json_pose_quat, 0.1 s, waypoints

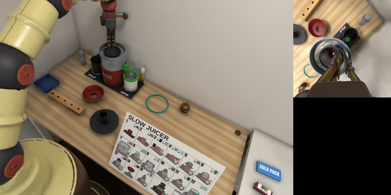R 791 103 246, -1 1 -100, 78 63 0, 10. Base. Camera 8 -369 904, 61 17 -78, 37 -92 9
{"arm": {"position": [0.791, 0.103, 0.246], "rotation": [0.006, -0.432, -0.902, -0.002], "gripper": 0.010}, "base": [0.000, 0.000, 0.000]}

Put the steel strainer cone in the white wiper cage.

{"arm": {"position": [0.791, 0.103, 0.234], "rotation": [0.000, -0.432, -0.902, -0.003], "gripper": 0.000}}
